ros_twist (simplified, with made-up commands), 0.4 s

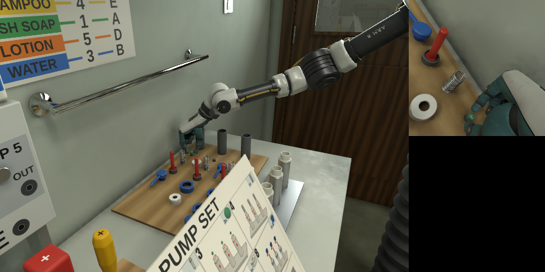R 405 -705 31, 0 1 -100, 79 -61 -1, 7, tips 15 30 124, 15 61 126, 6 43 74, -10 40 66, -21 39 59. Base. Camera 891 59 515, -53 -73 -43, -81 59 -3

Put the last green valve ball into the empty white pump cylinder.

twist: {linear: {x: 0.002, y: 0.001, z: -0.001}, angular: {x: 0.00, y: 0.00, z: 0.00}}
gripper: {position: 0.000}
thumb: {thumb_x: 0.000, thumb_y: 0.014, thumb_z: 0.000}
index: {index_x: 0.003, index_y: -0.014, index_z: 0.000}
middle: {middle_x: 0.000, middle_y: 0.000, middle_z: 0.000}
ring: {ring_x: 0.000, ring_y: 0.000, ring_z: 0.000}
little: {little_x: 0.000, little_y: 0.000, little_z: 0.000}
cmd_vel: {linear: {x: 0.000, y: 0.000}, angular: {z: 0.000}}
